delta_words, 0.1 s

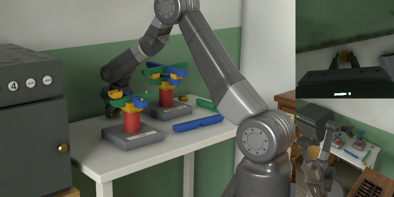R -140 512 1543, -23 90 37, 85 0 52, 31. Base. Camera 1310, 0 28 96, 100 1 0

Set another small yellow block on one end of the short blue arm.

R right 1 up 21 near 2 close 31 B500500500
